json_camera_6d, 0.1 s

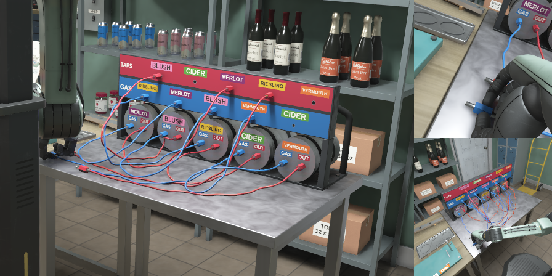R -470 62 1833, -28 86 43, 65 -16 74, 1, tips 22 44 128, 24 77 130, 8 52 89, -14 48 79. Base. Camera 558, 7 -96 -25
{"arm": {"position": [-0.470, 0.062, 1.833], "rotation": [-0.707, -0.485, 0.515, 0.650, -0.157, 0.744], "gripper": 0.001, "thumb": [0.022, 0.044, 0.128], "index": [0.024, 0.077, 0.130], "middle": [0.008, 0.052, 0.089], "ring": [-0.014, 0.048, 0.079]}, "base": [0.000, 0.000, 0.000]}

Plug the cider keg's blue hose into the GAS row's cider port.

{"arm": {"position": [-0.470, 0.059, 1.833], "rotation": [-0.707, -0.486, 0.514, 0.650, -0.157, 0.744], "gripper": 0.000, "thumb": [0.022, 0.046, 0.127], "index": [0.024, 0.074, 0.129], "middle": [0.008, 0.052, 0.085], "ring": [-0.014, 0.048, 0.075]}, "base": [0.000, 0.000, 0.000]}
